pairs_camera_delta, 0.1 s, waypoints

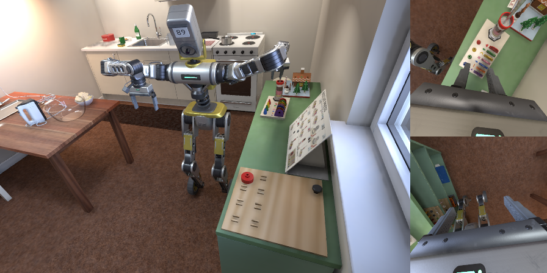R -305 -153 1153, 10 80 59, -94 -11 31, 110. L 439 -370 1376, 11 53 84, 99 -4 -10, 38. Base. Camera 831, -10 -80 -59

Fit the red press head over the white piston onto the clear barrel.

R: position x=-1 y=+0 z=+0 rotation rx=+0.1 ry=+0.0 rz=+0.0 | L: position x=+1 y=-1 z=+0 rotation rx=+0.8 ry=+0.3 rz=-0.4 | base forward=+115 left=+0 turn_left=-0.2
